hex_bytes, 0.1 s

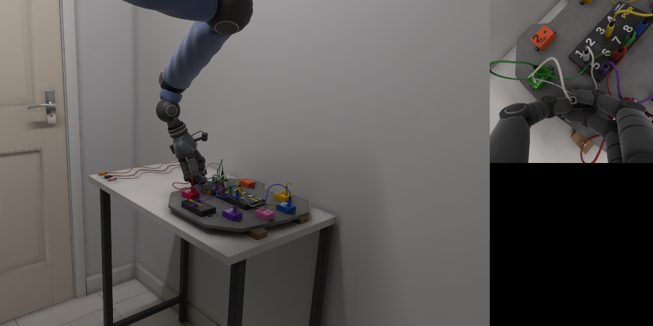R -116 456 1392, 43 90 10, -13 17 -98, 0, tips 0 -10 157, 15 14 161, -15 1 156. Base. Camera 1335, 2 27 96, 100 -6 0

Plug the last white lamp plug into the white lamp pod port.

800800800800800800FFF800800800800800800800800800800800800
